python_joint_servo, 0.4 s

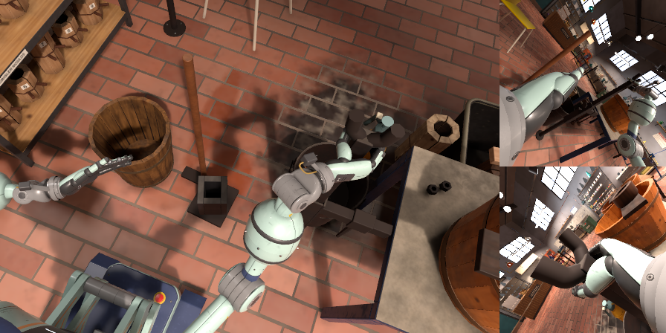R joints 85 25 -9 68 -13 -71 104, 742 -496 1053, 99 0 -11, 0 -100 -2, 41, tips 15 17 125, 21 75 126, 4 71 126, -13 73 122. L joints 98 64 -102 130 145 9 36, 468 46 800, -10 -100 0, -99 10 3, 28, tips 55 -104 75, 26 -140 101, 5 -154 102, -18 -145 97. Torso joints 13. Camera 291 -354 1719, 39 8 -92, 36 -93 7
right.servo_j([1.482, 0.433, -0.158, 1.182, -0.219, -1.240, 1.823])
right.gripper.move(0.041)
right.move_thumb(0.015, 0.017, 0.125)
right.move_index(0.021, 0.075, 0.126)
right.move_middle(0.004, 0.071, 0.126)
right.move_ring(-0.013, 0.073, 0.122)
left.servo_j([1.713, 1.116, -1.773, 2.276, 2.530, 0.158, 0.630])
left.gripper.move(0.028)
left.move_thumb(0.055, -0.104, 0.075)
left.move_index(0.026, -0.140, 0.101)
left.move_middle(0.005, -0.154, 0.102)
left.move_ring(-0.018, -0.145, 0.097)
torso.move(0.013)

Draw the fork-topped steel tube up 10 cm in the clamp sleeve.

right.servo_j([1.486, 0.431, -0.160, 1.182, -0.221, -1.242, 1.824])
right.gripper.move(0.031)
right.move_thumb(0.015, 0.025, 0.125)
right.move_middle(0.004, 0.067, 0.126)
right.move_ring(-0.013, 0.075, 0.122)
left.servo_j([1.711, 1.117, -1.771, 2.276, 2.529, 0.158, 0.630])
left.gripper.move(0.029)
left.move_index(0.027, -0.143, 0.098)
